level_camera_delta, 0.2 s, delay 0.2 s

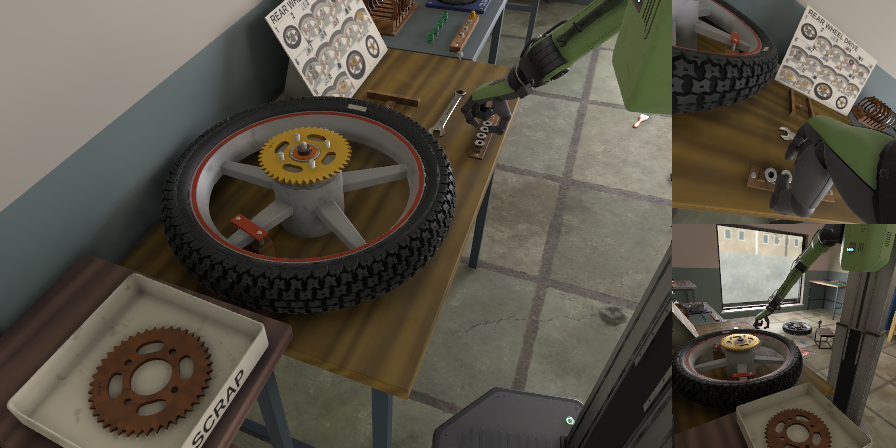R 288 722 1018, -1 100 -4, -75 2 66, 13, tips 17 27 106, 17 67 108, 6 44 74, -10 40 66. Base. Camera 777, -4 70 71, 100 6 0

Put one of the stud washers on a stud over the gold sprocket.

R507519502501501502501t500500500i499500500m500500500r500500500 B500500500
